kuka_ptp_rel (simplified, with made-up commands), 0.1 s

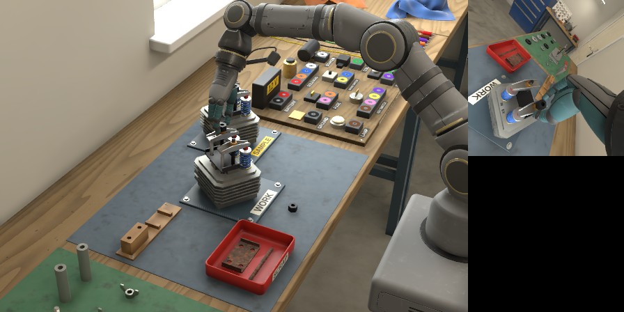R joints 23 47 21 56 22 83 -99, 561 -5 157, 0 0 -100, 4 100 0, 15, tips 12 20 105, 13 59 106, 5 36 62. Torso joints 498. Base. Camera 9 1082 887, 36 -75 -55, -90 -44 2

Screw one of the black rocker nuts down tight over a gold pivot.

PTP_REL {A1 -0.53, A2 1.42, A3 0.17, A4 -2.38, A5 -0.75, A6 2.12, A7 -1.22}
GRIP(9.8)
SET_thumb({thumb_x 0.0, thumb_y 2.9, thumb_z 0.0})
SET_index({index_x 0.1, index_y -2.8, index_z 0.0})
